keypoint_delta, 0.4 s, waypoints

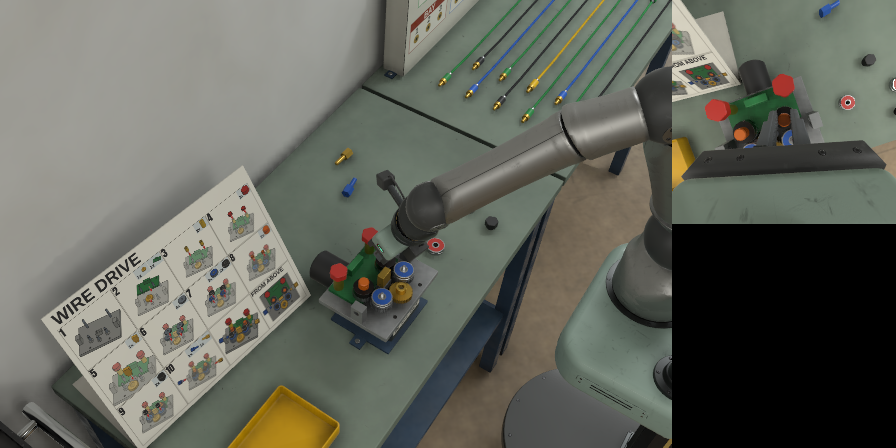R 79 1106 835, -26 91 31, 77 0 64, 18. Base. Camera 1249, -1 78 63, 100 1 0

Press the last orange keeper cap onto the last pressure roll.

R500509500514501512486501490 B500500500
